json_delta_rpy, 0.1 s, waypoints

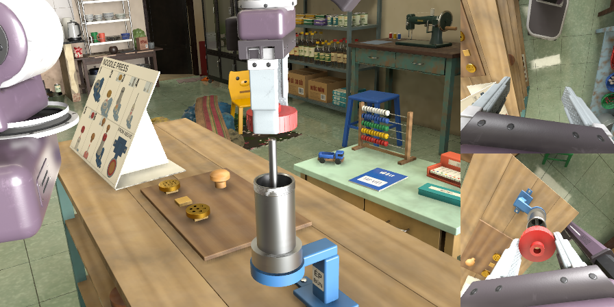R -24 -482 1139, 0 0 -100, -89 46 0, 59. L 347 -39 1193, 0 0 -100, 0 100 0, 94. Base. Camera -552 -321 1287, 92 -19 -33, -22 -97 -6

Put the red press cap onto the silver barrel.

{"right": {"position": {"x": 0.0, "y": 0.0, "z": -20.0}, "rotation": {"roll": -0.1, "pitch": 0.0, "yaw": 0.0}, "grip": 0.52}, "left": {"position": {"x": 0.3, "y": -0.5, "z": -0.1}}}
